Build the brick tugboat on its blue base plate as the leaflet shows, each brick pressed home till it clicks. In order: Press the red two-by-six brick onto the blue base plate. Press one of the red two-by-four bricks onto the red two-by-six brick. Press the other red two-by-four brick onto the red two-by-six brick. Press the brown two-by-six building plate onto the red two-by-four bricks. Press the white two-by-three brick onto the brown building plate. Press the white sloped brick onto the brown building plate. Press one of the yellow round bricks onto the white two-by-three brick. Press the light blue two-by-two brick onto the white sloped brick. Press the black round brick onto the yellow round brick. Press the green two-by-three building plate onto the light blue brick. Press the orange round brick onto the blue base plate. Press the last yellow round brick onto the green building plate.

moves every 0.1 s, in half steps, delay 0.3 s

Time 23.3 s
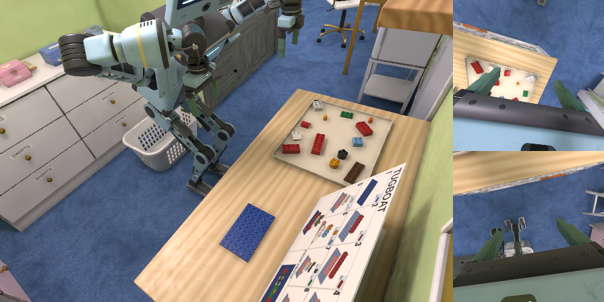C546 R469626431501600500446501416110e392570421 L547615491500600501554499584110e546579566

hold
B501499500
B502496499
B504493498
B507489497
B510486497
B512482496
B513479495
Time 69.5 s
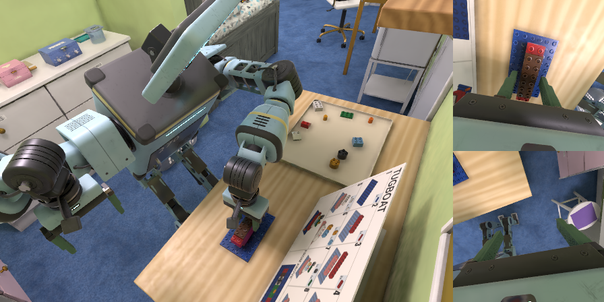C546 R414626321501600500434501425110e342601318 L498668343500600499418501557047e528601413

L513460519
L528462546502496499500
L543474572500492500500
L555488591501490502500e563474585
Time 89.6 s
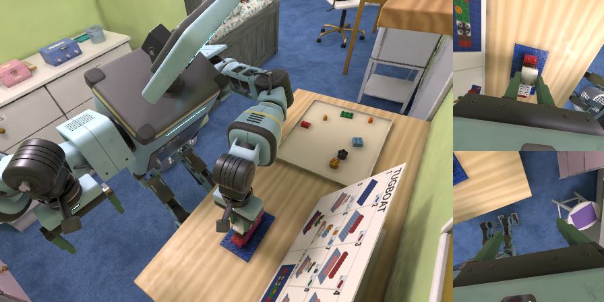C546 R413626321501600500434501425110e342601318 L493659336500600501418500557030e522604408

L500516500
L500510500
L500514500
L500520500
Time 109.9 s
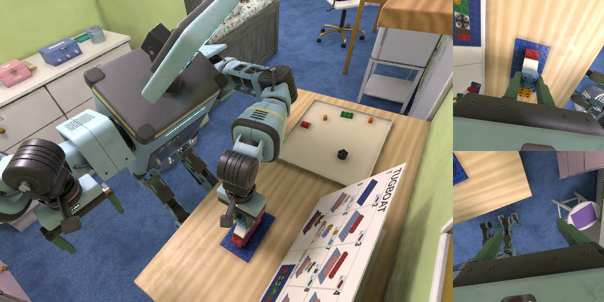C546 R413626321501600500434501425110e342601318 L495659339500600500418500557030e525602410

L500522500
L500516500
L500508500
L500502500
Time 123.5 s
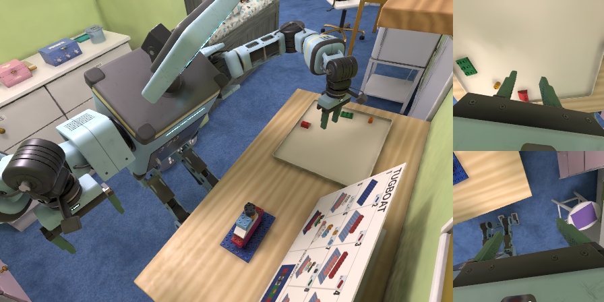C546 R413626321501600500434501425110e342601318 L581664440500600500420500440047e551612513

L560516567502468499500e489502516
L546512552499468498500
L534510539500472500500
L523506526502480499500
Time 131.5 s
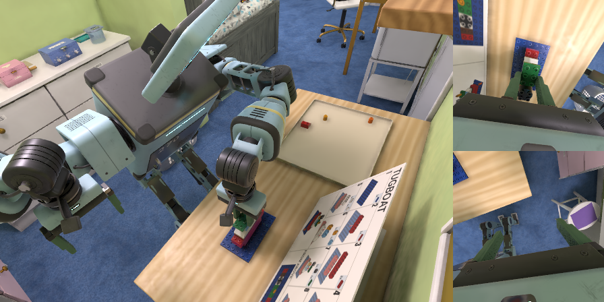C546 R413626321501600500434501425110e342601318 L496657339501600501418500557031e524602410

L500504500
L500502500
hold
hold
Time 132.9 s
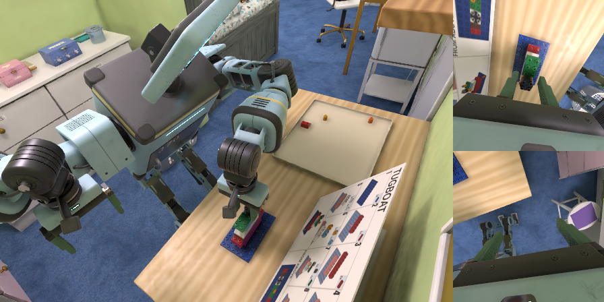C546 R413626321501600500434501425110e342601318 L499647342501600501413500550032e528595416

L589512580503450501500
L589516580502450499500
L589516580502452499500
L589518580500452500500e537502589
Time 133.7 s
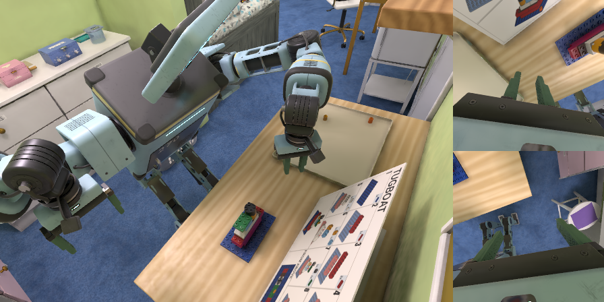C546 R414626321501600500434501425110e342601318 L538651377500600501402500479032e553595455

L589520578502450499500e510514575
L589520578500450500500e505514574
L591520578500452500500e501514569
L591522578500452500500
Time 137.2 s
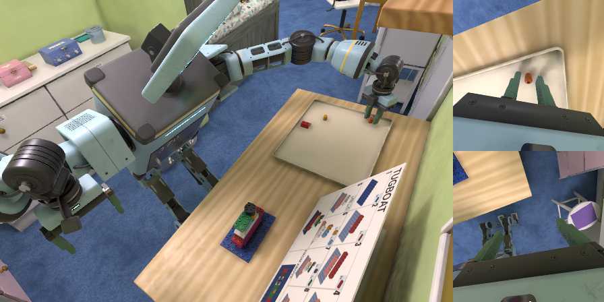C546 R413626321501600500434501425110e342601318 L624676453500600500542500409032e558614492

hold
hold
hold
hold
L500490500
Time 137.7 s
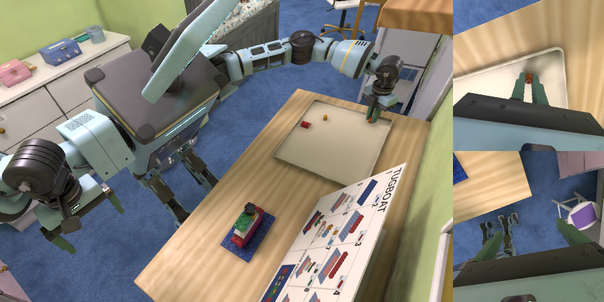C546 R413626321501600500434501425110e342601318 L624676453500600500542500409014e558614492

L500470500
L489454491
L469448474
L445454455
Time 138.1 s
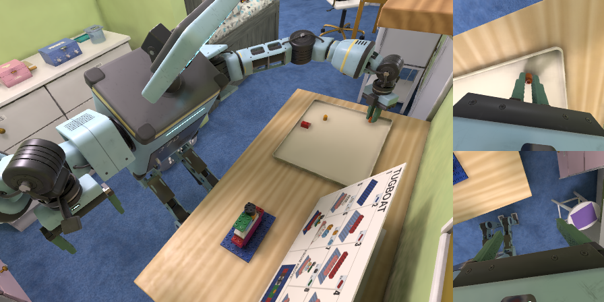C546 R414626321501600500434501425110e342601318 L624673453500600499542500409014e558613492

L423468437
L411478428e495482510
L406482425501500502500e497480499
L406484423e499480490
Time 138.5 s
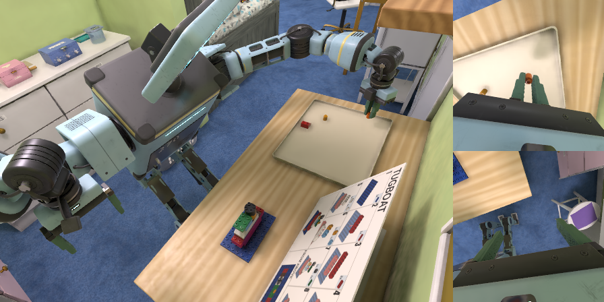C546 R413626321501600500434501425110e342601318 L613664443501600500542499409014e556608496

L408484423
L408484423
L408482423
L408484425e502474455
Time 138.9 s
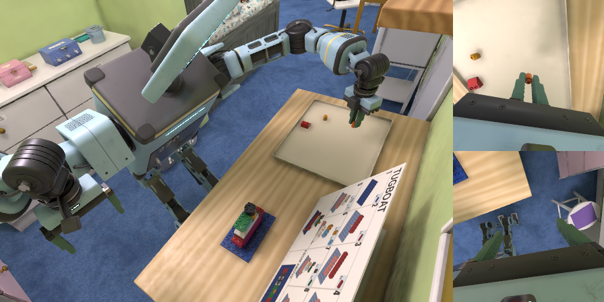C546 R413626321501600500434501425110e342601318 L593660427501600500542500409014e556604495

L408484425
L408484425
L408484425501500502500
L408484425
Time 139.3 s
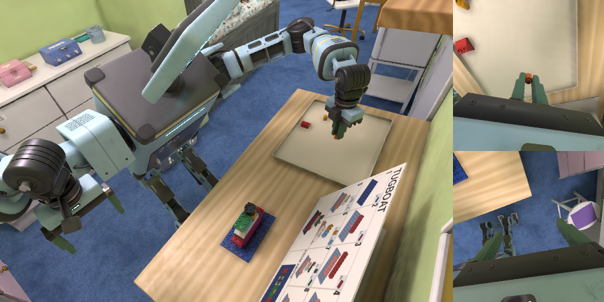C546 R413626321501600500434501425110e342601318 L572656410501600500542500409014e556599485

L408484425e490474425
L410484424e485472421
L410482424e480474418
L408482425e475478418
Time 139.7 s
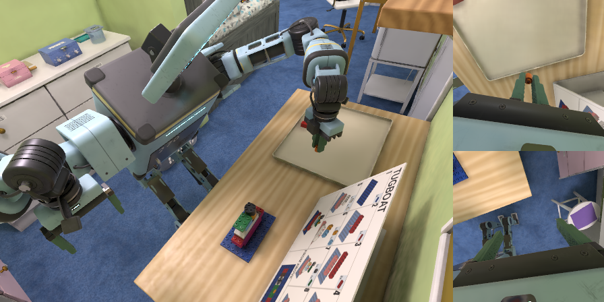C546 R414626321501600500434500425110e342601318 L552653393501600500542500409014e555594470

L409482427e470482415
L409484427e463482413
L410486424e458484415
L410486424e449484416
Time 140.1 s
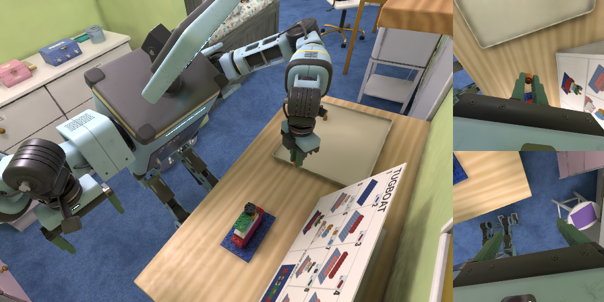C546 R413626321501600500434500425110e342601318 L532649376501600500542500409014e550589451

L410488424500498500500
L408490425
L408492423
L410496424
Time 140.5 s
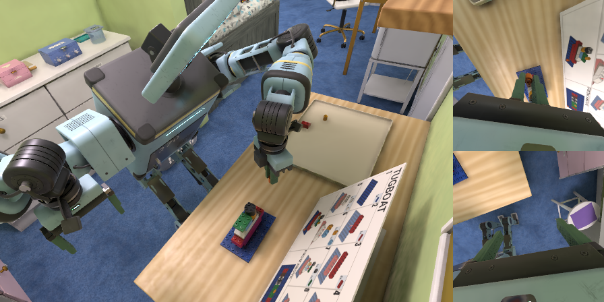C546 R413626321501600500434500425110e342601318 L512646360501600500543500410014e538586432

L413500427
L431500443
L466500473498500501500
hold
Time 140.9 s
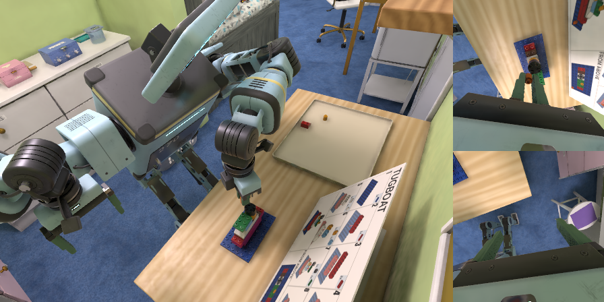C546 R413626321501600500434500425110e342601318 L491645343501600501543500410014e521587414

L504500501
hold
hold
hold
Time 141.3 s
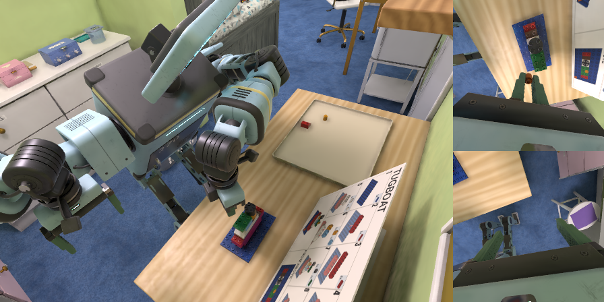C546 R414626321501600500434500425110e342601318 L487644340500600500543500410014e517588411

B500498500
B500492500
B500483500
B501476500
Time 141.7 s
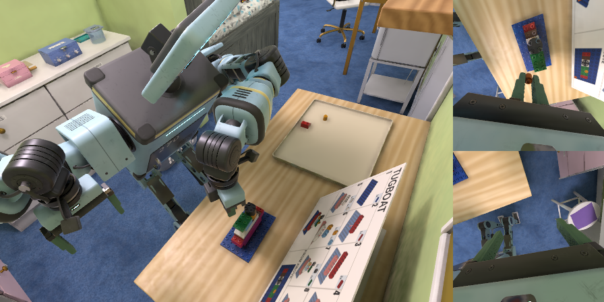C546 R413626321501600500434500425110e342601318 L487644340500600500543500410014e517588410

B501472500
B501473500
B500478500
B500486500
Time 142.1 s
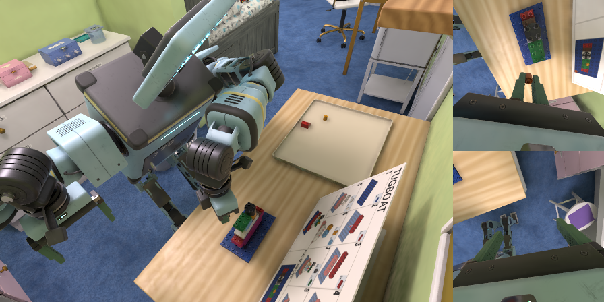C546 R407626314501600500434501425110e336601311 L481645332500600500543500410014e511588403

B500494500
hold
hold
hold
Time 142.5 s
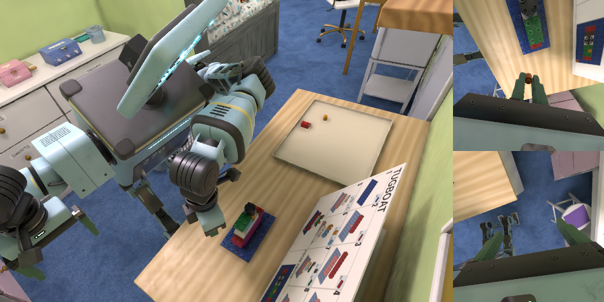C546 R402626308501600500434501425110e331601305 L476645327500600500543500410014e507588398

hold
hold
hold
L507506515
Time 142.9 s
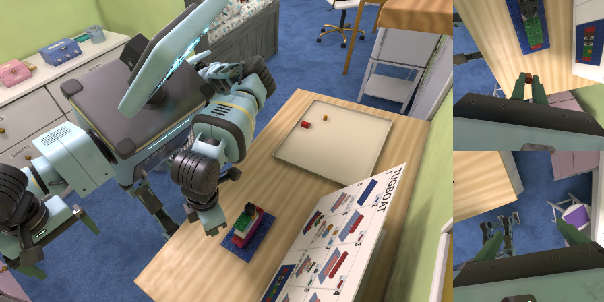C546 R403626309501600500434501425110e331601306 L477644327500600500543500410014e507588398

L511512528
L514514529
L512512525
L505508515
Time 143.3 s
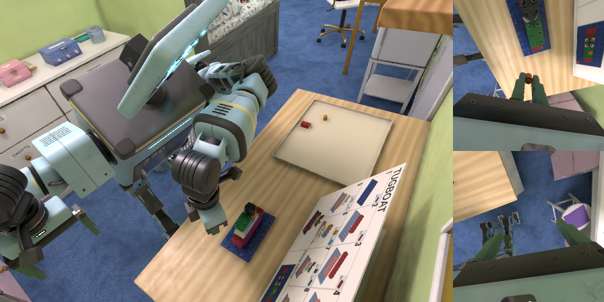C546 R403626309501600500434501425110e331601306 L478646330500600500543500410014e510588400

L501506504
hold
hold
hold
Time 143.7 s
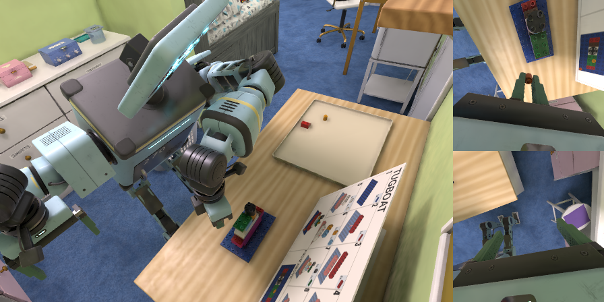C546 R403626309501600500434501425110e331601306 L480648333500600500543500410014e513588403

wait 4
L500518500
L501540502
L503562501
L502576499
L500576500
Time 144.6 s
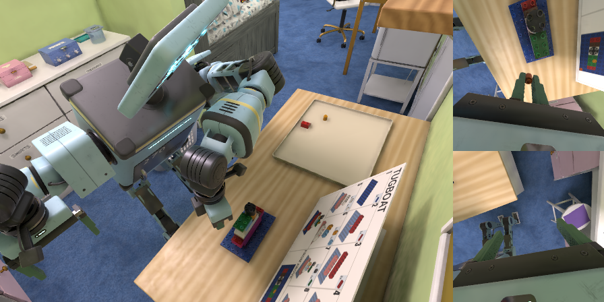C546 R403626309501600500434501425110e331601306 L479651333500600500543500410014e514590402

L500568500
L500550500
L498532501
L500518500
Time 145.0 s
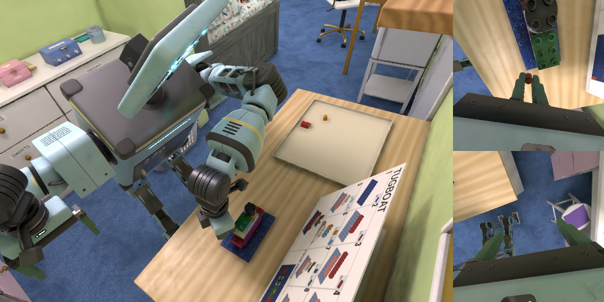C546 R403626309501600500434501425110e331601306 L480666333500600500543500410014e515597400

L500512500501500502500
hold
hold
hold
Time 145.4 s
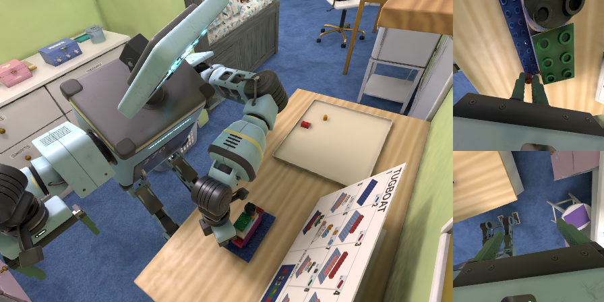C546 R403626309501600500434501425110e331601306 L480673333500600500543500410014e516600399

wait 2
L500504500
L500508500
L497508499
L497506497499500498500
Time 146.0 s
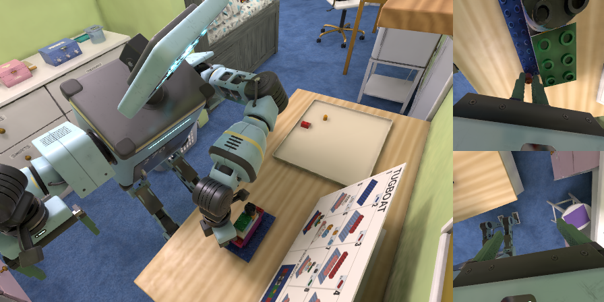C546 R403626309501600500434501425110e331601306 L480674333500600500543500410014e516600399

L501504497
L504502501
L503502503
L501502504
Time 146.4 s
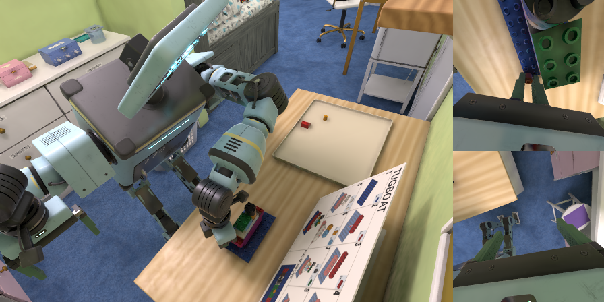C546 R403626309501600500434501425110e331601306 L479675333500600500543500410014e515601398

L499502503
L496502501
L496502499
L499500496
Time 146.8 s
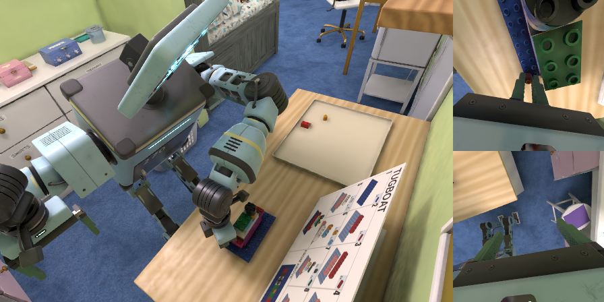C546 R403626309501600500434501425110e331601306 L480675334500600500543500410014e516601399

hold
L502502499
L503506501
L503512501
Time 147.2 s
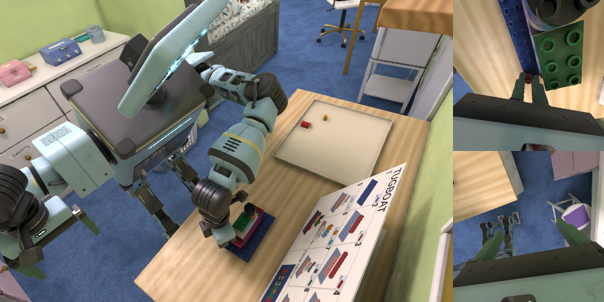C546 R403626309501600500434501425110e331601306 L479675333500600500543500410014e515601399

hold
hold
L501504502
L501500502
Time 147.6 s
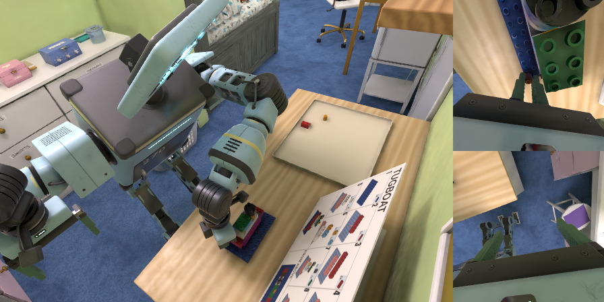C546 R403626309501600500434501425110e331601306 L479676333500600500543500410014e515601399

hold
hold
L500500500500500500517
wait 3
L500498500
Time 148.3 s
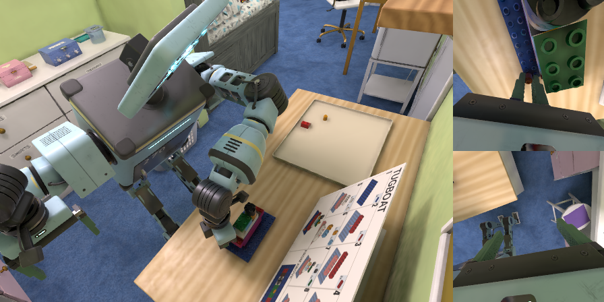C546 R403626309501600500434501425110e331601306 L480676334500600500543500410025e516601399

L500482500
L500460500
L500434500
L500414500
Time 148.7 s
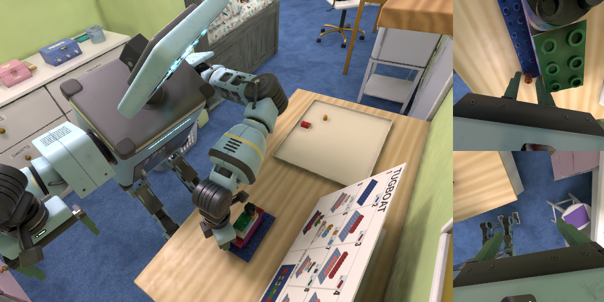C546 R403626309501600500434501425110e331601306 L480675333500600500543500410031e515600399

L503398501
L510394511
L535424543
L560460575
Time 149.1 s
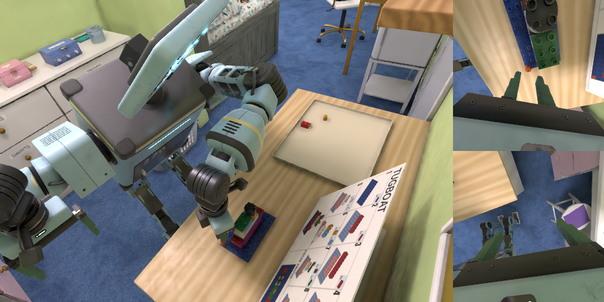C546 R403626309501600500434501425110e331601306 L480656334500600500543499410031e515592402

L573488590e567480590
L575502593
L573512596
L575516595
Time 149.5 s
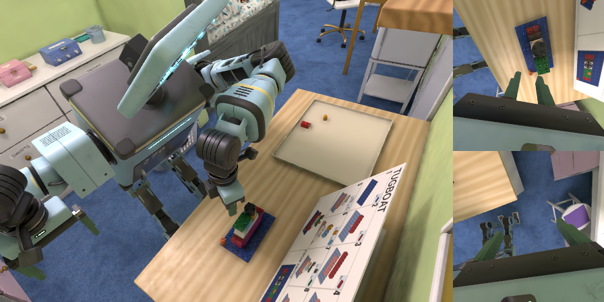C546 R403626309501600500434501425110e331601306 L491645347500600499543499410031e525585417

L575520593
L575520593
L575522593
L574522592e524520606
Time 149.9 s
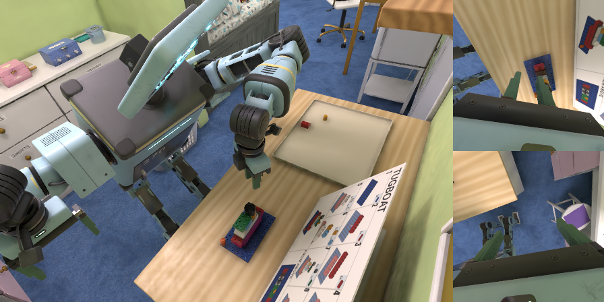C546 R403626309501600500434501425110e331601306 L507648368500600499543499410031e538587439

L574522592
L574520592e514544607
L572522592e509558604
L574522592e498552604
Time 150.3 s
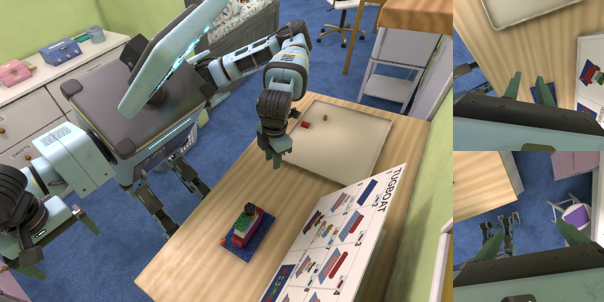C546 R403626309501600500434501425110e331601306 L524653389500600499543499410031e544592463

L574522592e488544599
L574522592e480538593
L574522592e475536584
L574520592500502500500e470532577
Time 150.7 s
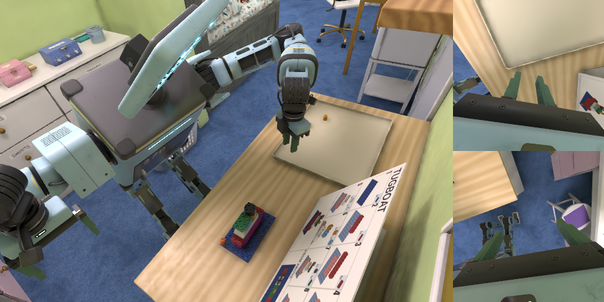C546 R403626309501600500434501425110e331601306 L540658409500600500543500410031e544604486

L574520592
L574522592
L574522592501500497500
L573520590
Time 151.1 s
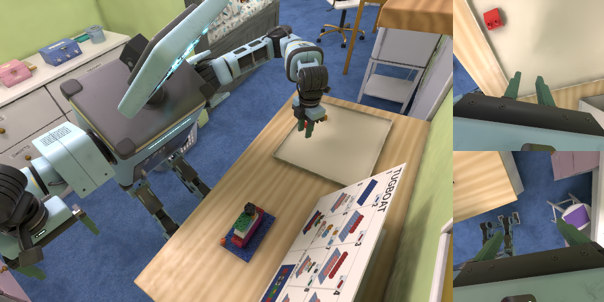C546 R403626309501600500434501425110e331601306 L557663430499600500542500409031e538611504

L570518585
L563518576
L551516561
L541512548
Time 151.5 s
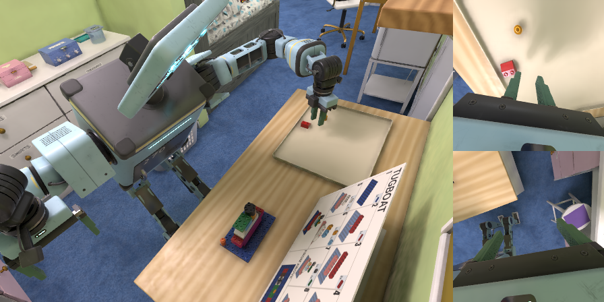C546 R403626309501600500434501425110e331601306 L572667450499600500542500409031e532617514

L528506533
L514504518
L507502508
hold
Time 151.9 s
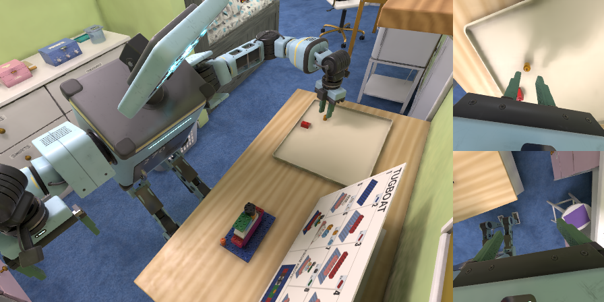C546 R403626309501600500434501425110e331601306 L582670461499600500542500409031e529619517

hold
hold
hold
hold
hold
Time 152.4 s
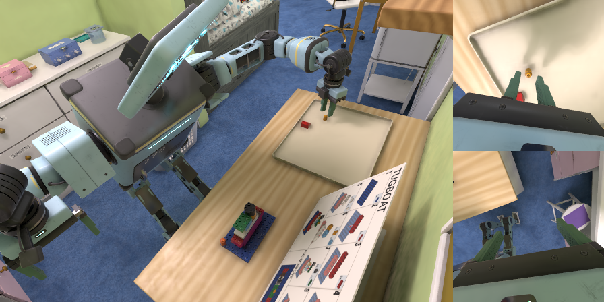C546 R403626309501600500434501425110e331601306 L582670462500600500542500409031e529619517

L500510500
L500522500
L500524500
L500520500
L500516500
L500512500
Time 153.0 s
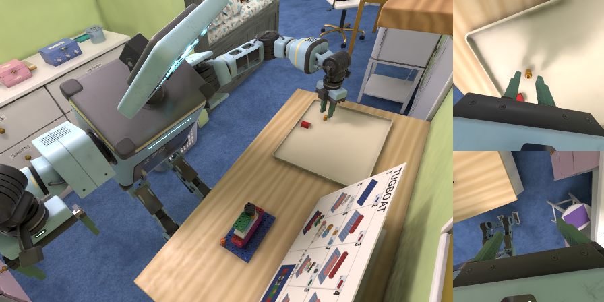C546 R403626309501600500434501425110e331601306 L582673462500600500542501409031e529620517

hold
hold
hold
L500500500500500500469
